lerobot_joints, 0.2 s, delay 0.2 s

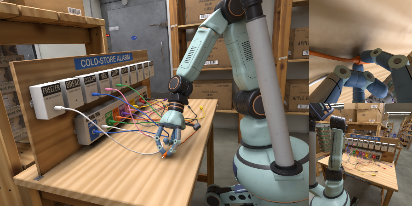R joints -31 -5 140 64 23 -110, 263 282 15, 10 57 -82, 14 81 57, 18, tips 0 28 103, 11 2 143, -11 1 143. Torso joints 81. Base. Camera 43 893 371, 37 -89 -26, -93 -36 -8
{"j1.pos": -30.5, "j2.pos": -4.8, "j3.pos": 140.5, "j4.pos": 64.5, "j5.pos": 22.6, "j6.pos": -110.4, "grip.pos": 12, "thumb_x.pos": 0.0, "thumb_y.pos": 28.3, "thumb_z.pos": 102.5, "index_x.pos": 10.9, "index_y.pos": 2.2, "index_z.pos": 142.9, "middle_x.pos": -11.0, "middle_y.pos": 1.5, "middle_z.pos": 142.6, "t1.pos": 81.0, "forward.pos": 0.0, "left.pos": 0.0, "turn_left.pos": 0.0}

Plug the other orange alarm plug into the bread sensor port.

{"j1.pos": -30.7, "j2.pos": -10.7, "j3.pos": 133.1, "j4.pos": 42.8, "j5.pos": 29.5, "j6.pos": -84.9, "grip.pos": 2, "thumb_x.pos": 0.0, "thumb_y.pos": 28.8, "thumb_z.pos": 102.3, "index_x.pos": -6.9, "index_y.pos": -0.6, "index_z.pos": 133.1, "middle_x.pos": 6.9, "middle_y.pos": -1.6, "middle_z.pos": 132.1, "t1.pos": 81.1, "forward.pos": 0.0, "left.pos": 0.0, "turn_left.pos": 0.0}
